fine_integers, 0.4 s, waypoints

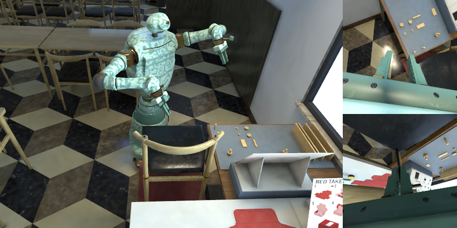R 540 -272 1054, 56 17 -81, -31 95 -1, 5. L 518 246 1225, 49 13 -86, 27 -96 1, 32. Base. Camera 1343 -1022 1976, -55 53 -65, 66 75 5
53968,-27189,105362,-3962,24921,1098,474,51840,24624,122454,-29441,-4050,-8037,3219,0,0,0

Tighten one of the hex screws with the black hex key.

54502,-29128,107094,-3959,24916,1104,0,51803,24542,122486,-29440,-4049,-8039,3219,-7,-10,-2
